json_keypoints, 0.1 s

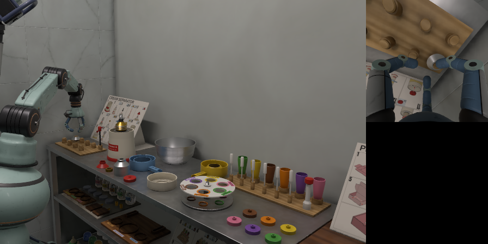R 446 479 74, 0 -1 -100, 9 100 -1, 40, tips 0 -28 132, 24 14 133, -24 14 133. Base. Camera -517 -1433 567, 68 71 -20, 72 -69 1
{"arm": {"points": [446.1, 480.7, 194.2, 443.0, 449.2, 74.6, 448.2, 509.0, 73.7], "thumb": [0.0, -28.3, 132.3], "index": [24.1, 14.1, 132.8], "middle": [-24.1, 14.0, 132.8]}, "base": [0.0, 0.0, 0.000]}

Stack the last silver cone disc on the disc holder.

{"arm": {"points": [443.6, 506.7, 180.2, 441.0, 476.2, 60.3, 446.3, 535.8, 60.0], "thumb": [0.0, -28.2, 132.3], "index": [24.0, 13.6, 132.7], "middle": [-24.1, 14.4, 132.7]}, "base": [0.1, 0.1, 0.000]}
